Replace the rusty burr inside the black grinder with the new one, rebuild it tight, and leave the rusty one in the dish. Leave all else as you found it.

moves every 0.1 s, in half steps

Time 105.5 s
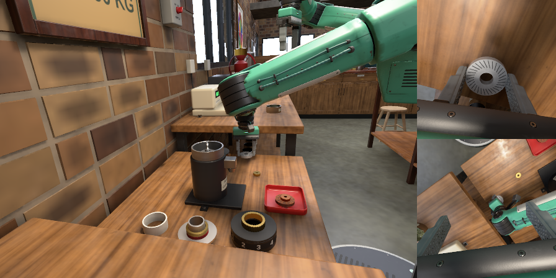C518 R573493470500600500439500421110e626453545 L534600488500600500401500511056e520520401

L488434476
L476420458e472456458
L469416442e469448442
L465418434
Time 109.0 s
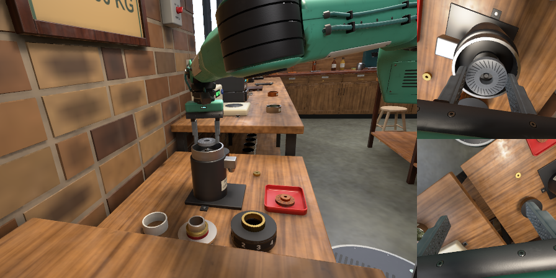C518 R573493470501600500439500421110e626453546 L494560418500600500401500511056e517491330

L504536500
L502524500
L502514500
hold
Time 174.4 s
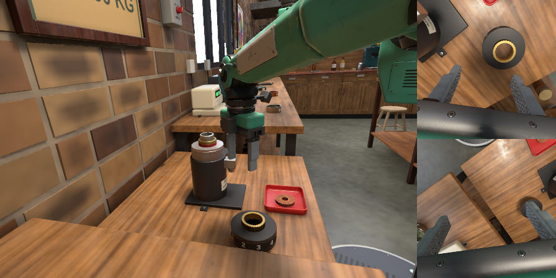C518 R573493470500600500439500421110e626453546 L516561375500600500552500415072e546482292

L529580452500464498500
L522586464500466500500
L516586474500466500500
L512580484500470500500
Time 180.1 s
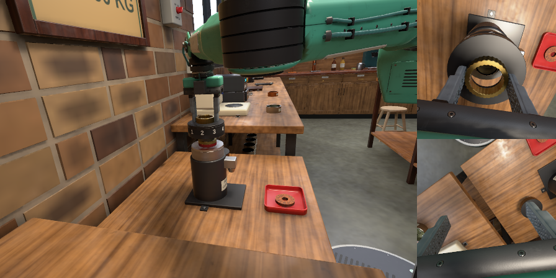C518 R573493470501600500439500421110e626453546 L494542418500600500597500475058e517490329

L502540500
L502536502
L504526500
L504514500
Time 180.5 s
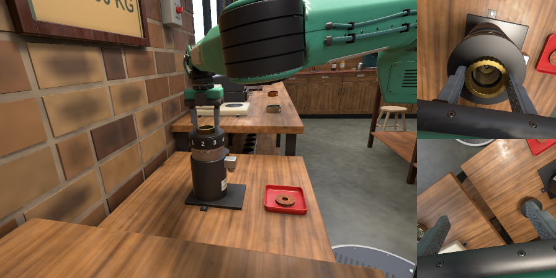C518 R573493470501600500439500421110e626453546 L494550418500600500597500475058e517493329

L504504500
hold
hold
hold
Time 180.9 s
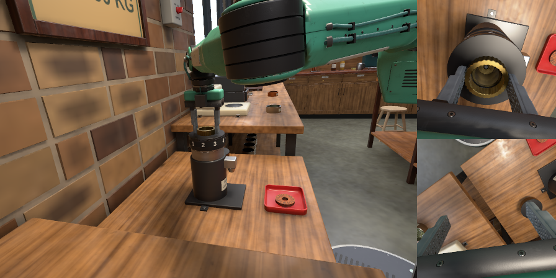C518 R573493470501600500439500421110e626453546 L494551418500600500597500475058e517493329

L502506500
L502512500
L504508502
L504500502
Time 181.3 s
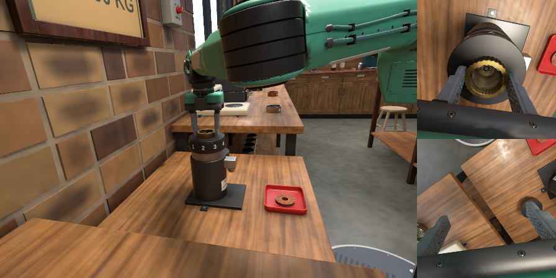C518 R573493470501600500439500421110e626453546 L494553418500600500597500475058e517494329

hold
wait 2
L504498502500508500500
L504498502500548500500
L504498502500592500500e498494502
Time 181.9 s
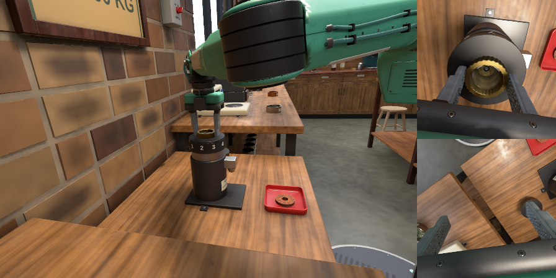C518 R573493470501600500439500421110e626453546 L494553418500600500592500460058e517494329

L504498502500612500500
L504498502500616500500
L504498502500616502500
L504498502500616502500e498498504
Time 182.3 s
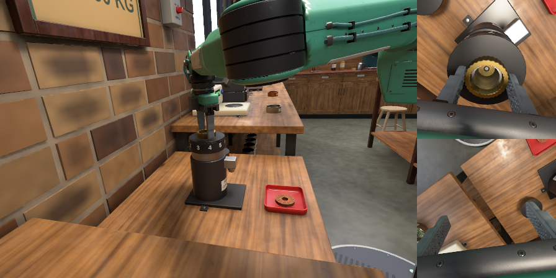C518 R573493470501600500439500421110e626453546 L494553418500600500530500404058e517494329

L504498502500616502500
L504498502500616500500
L504498502500616500500e498496502
L504498502500616502500
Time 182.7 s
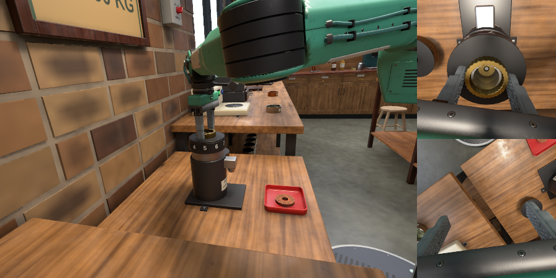C518 R573493470501600500439500421110e626453546 L494553418500600500445500417058e517493329

L504498502500616502500
L504498502500614502500e498498504
L504498502500616502500
L504498502500616502500
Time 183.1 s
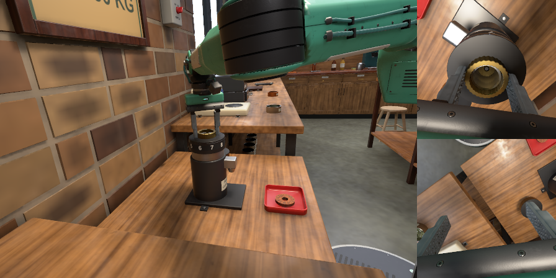C518 R573493470501600500439500421110e626453546 L494553418500600500400500491058e517492329

L504498502500614502500e498498504
L504496502500616502500
L502496502500616502500
L502496502500616502500e498496502
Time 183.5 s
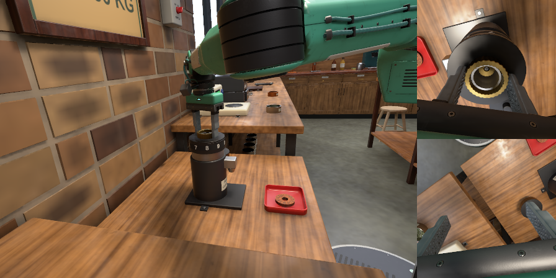C518 R573493470501600500439500421110e626453546 L494553418501600500429501571058e517492329

L502496502500614502500
L502496502500614502500
L502496502502614502500e498494504
L502496502502614502500
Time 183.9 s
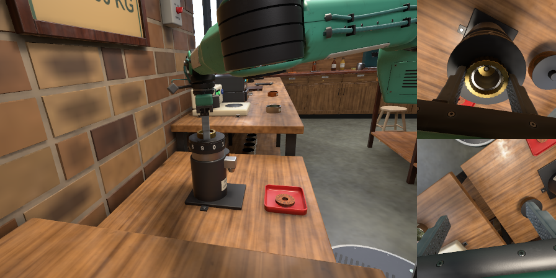C518 R573493470501600500439500421110e626453546 L494553418500600499509501600058e517490329

L502496502502616502500
L502496502502608502500
L502496502502566502500
hold
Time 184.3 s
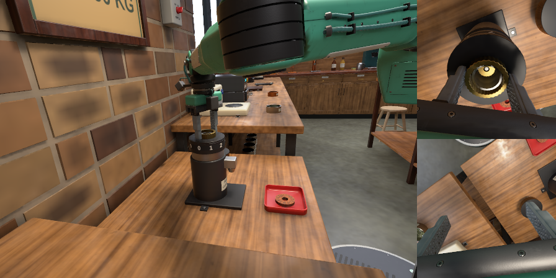C518 R573493470501600500439500421110e626453546 L494553418500600499573500568058e517491329

hold
hold
L502498502502500500512
hold
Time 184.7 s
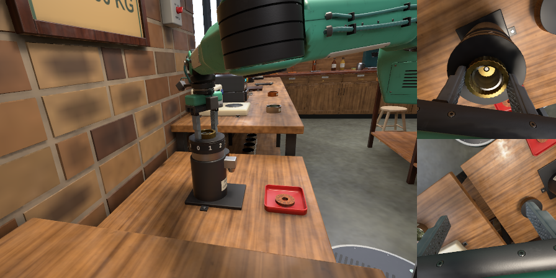C518 R573493470500600500439500421110e626453546 L494553418500600500574500567068e517491329

hold
hold
L504498500500474500500
L504496500500428500500e498498504
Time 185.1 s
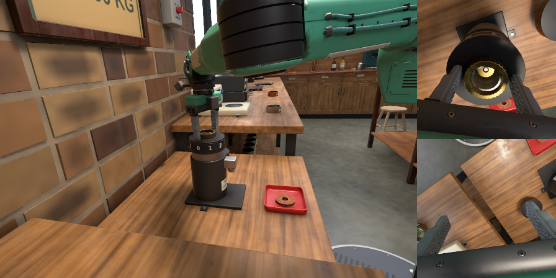C518 R573493470501600500439500421110e626453546 L494553418500600500563500578070e517491329

L504496500500398500500
L504498500500388500500
L502498500500388500500
L502498500500390500500e498498504
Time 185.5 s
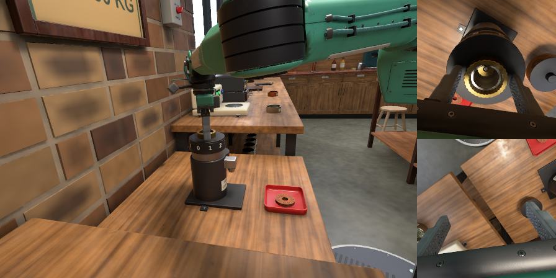C518 R573493470501600500439500421110e626453546 L494553418500600500483500599070e517491329

L502498500500388500500
L502496500500388500500
L504498500500388500500
L504498502500390500500
